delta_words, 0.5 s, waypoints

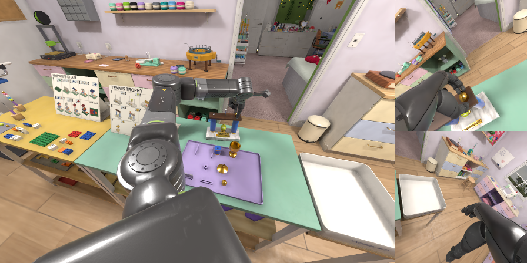R 504 232 -87, 0 100 0, 91 0 41, 96, tips 15 -12 123, 21 106 124, 4 106 125, -13 107 122, -28 104 102. L 215 447 625, 1 100 -1, -15 0 -99, 28, tips 15 -26 124, 23 -68 125, 6 -69 125, -9 -40 64, -21 -39 59. Base. Head 66 42. Camera 612, -1 68 73, 100 1 0

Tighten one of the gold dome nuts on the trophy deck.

R right 1t500500500 L right 1 away 3 ccw 62 tipleft 1 open 1t500500500i500501500m500500500r500500502l500500501 B500500500
